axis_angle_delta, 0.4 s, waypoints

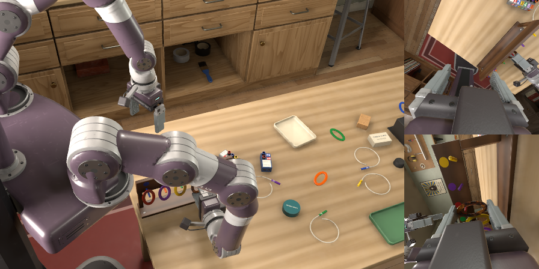R 373 -197 94, 46 88 -10, -5 -9 -100, 69. L 349 -12 276, 0 0 -100, 0 -100 0, 94. Base. Camera -248 -710 1173, 53 44 -72, 66 -75 4

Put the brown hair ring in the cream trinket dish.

right position: 0.3 -6.6 1.8; rotation: -0.97 0.23 -0.04 9.2; gripper: 6.6
left position: -0.1 -0.1 0.0
base: 0.0 0.0 0.0
